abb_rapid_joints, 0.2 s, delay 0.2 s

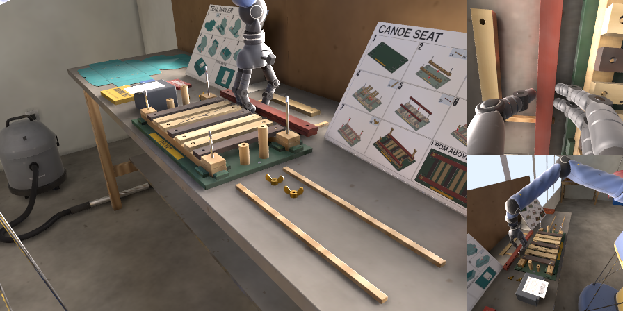R joints 111 6 -127 79 -60 27 -17, 877 36 851, -1 0 -100, -100 0 1, 33, tips 0 -28 176, 15 27 178, -15 27 178. Torso joints 592. Base. Camera 256 -957 1244, 42 80 -43, 86 -50 -8
MoveAbsJ [111.1,5.9,-127.1,78.9,-59.6,27.2,-16.9], vmax, fine, tool0;
g_MoveTo 32.8;
Set_thumb [0.0,-28.0,176.3];
Set_index [15.2,27.3,177.7];
Set_middle [-15.2,27.3,177.8];
Set_torso [592.3];
Set_base [0.0,0.0,0.0];

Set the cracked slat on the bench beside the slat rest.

MoveAbsJ [112.5,6.2,-126.6,79.4,-60.5,28.1,-17.0], vmax, fine, tool0;
g_MoveTo 43.2;
Set_thumb [0.0,-33.4,176.3];
Set_index [15.2,32.7,177.7];
Set_middle [-15.2,32.8,177.8];
Set_base [0.0,-0.1,0.0];
